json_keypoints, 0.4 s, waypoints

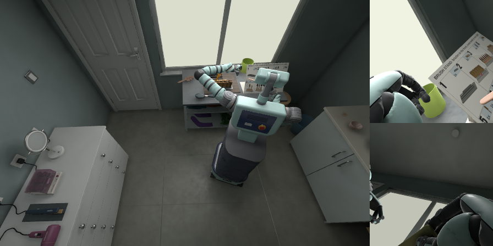R 538 -60 965, 42 91 3, -6 -1 100, 0, tips 14 32 104, 17 45 106, 3 42 105. L 550 176 1030, 24 -42 -88, -90 25 -36, 23, tips 14 -14 91, 13 -64 92, 5 -37 62. Base. Camera -789 248 1996, 53 21 -82, 32 -95 -4
{"right": {"points": [487.1, -168.4, 961.3, 538.5, -59.7, 955.4, 537.2, -59.8, 975.4], "thumb": [14.0, 32.1, 103.9], "index": [17.5, 45.0, 105.6], "middle": [2.8, 42.4, 105.1]}, "left": {"points": [521.7, 226.7, 1134.9, 530.9, 181.8, 1022.0, 569.8, 171.1, 1037.7], "thumb": [13.8, -14.3, 90.8], "index": [13.3, -63.7, 91.9], "middle": [5.3, -36.7, 62.2]}, "base": [0.0, 0.0, 0.000]}

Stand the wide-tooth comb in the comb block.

{"right": {"points": [487.3, -172.1, 960.5, 538.7, -63.4, 955.2, 537.4, -63.6, 975.1], "thumb": [14.1, 41.2, 100.8], "index": [16.7, 37.9, 103.2], "middle": [3.6, 38.5, 103.2]}, "left": {"points": [521.9, 222.5, 1135.6, 530.9, 177.9, 1022.4, 570.2, 167.1, 1038.3], "thumb": [13.9, -14.6, 91.3], "index": [13.0, -63.7, 91.9], "middle": [5.3, -36.6, 61.5]}, "base": [-2.4, 14.6, 0.000]}
